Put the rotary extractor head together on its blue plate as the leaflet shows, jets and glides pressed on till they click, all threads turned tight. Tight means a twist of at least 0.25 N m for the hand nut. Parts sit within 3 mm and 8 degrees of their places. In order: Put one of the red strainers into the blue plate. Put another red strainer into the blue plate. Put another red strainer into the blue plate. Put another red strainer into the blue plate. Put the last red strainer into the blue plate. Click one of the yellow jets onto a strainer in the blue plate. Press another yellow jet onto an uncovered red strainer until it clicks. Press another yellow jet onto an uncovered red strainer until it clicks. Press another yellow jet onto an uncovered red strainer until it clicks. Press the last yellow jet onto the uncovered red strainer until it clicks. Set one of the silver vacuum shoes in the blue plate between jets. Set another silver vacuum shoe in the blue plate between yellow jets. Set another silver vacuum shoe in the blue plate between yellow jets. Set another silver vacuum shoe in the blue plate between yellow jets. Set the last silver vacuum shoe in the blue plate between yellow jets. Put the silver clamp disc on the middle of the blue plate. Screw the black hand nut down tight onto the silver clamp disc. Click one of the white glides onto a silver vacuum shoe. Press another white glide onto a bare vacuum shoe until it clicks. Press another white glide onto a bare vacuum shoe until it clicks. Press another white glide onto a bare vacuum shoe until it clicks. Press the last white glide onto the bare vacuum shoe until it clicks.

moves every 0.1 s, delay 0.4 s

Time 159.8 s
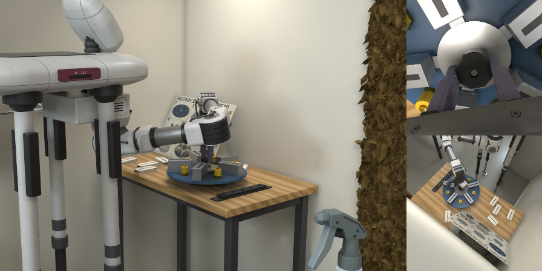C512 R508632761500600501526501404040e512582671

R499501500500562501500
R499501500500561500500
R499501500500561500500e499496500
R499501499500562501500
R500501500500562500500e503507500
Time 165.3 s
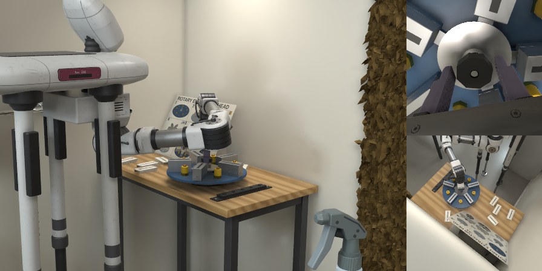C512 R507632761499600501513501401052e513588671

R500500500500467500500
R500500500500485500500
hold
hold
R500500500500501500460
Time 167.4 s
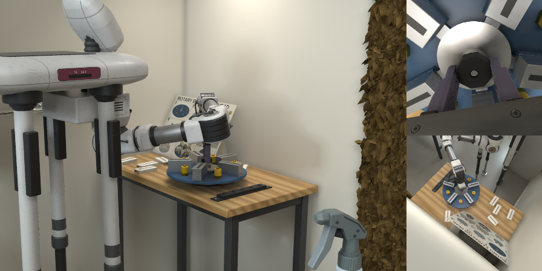C512 R508632761500600500486500401040e511579671

R500501499500561500500e499498499
R500501499500561500500
R499501499500562500500e501504499
R499501499500562500500e501503499
R499501499500561500500e500500500
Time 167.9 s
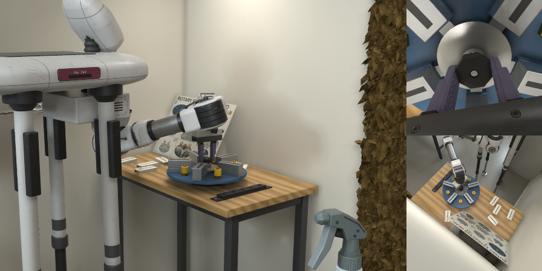C512 R508632761500600500405500469040e509570671

R499501499500561500500e500500500
R499501499500562500500e498496500
R499501499500562500500e501504500
R499501499500561500500
R499501499499561500500e501503500
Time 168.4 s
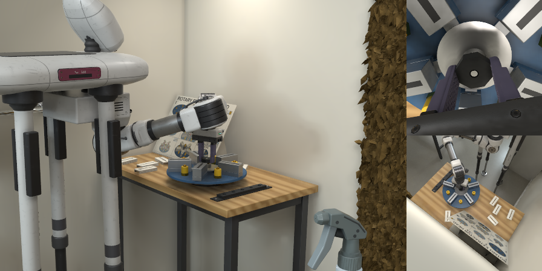C512 R508633761499600500430499571040e509570671

R499501499499561500500e501502500
R499501500499562500500
R499501500499557500500
R499501500499549500500
R499501499499533500500
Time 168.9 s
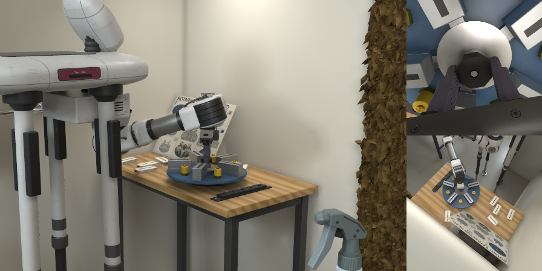C512 R508633761499600500533500594040e509570670

R499501499500515500500
hold
hold
R500500500500500500500
hold
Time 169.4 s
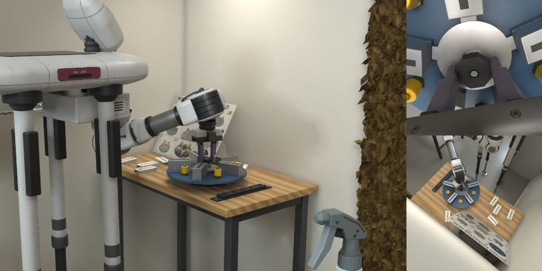C512 R508633761500600501592500540040e506563671

hold
hold
R500500500500500500512
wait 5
R500500500500497500500
R500500500500484500500e508520499
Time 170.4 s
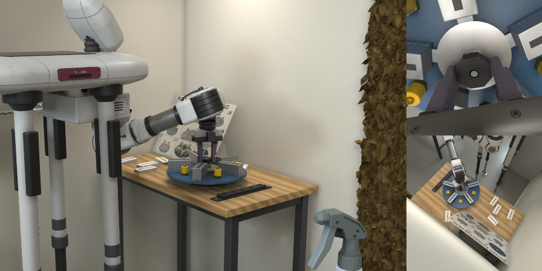C512 R508633761500600501592500538052e506563671

R499500500500468500500e512531499
R500501500500453500500
R500501500500444500500
R500500500500440500500
R500500500500439500500e503510502
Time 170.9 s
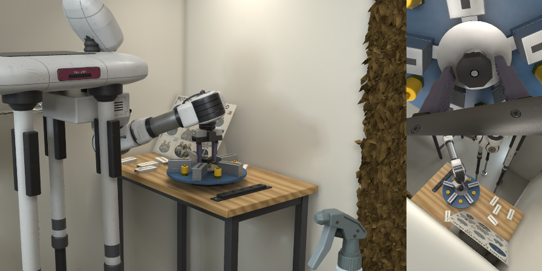C512 R507633761499600501581500558052e508570670

R500500500500438499500
R499500500500438499500
R500500500500438500500
R501500500500439500500
R500500500500439500500
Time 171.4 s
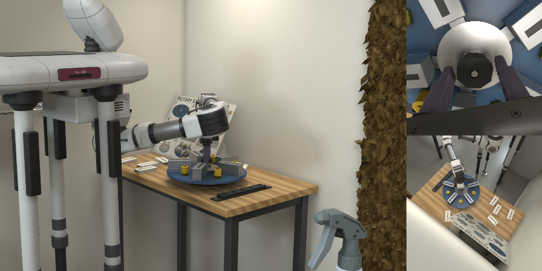C512 R508633761499600500488500599052e511577670

R500500500500438500500
R500500500500438500500
R500500500500439500500
R500500500500439499500e501506502
R500500501500438499500
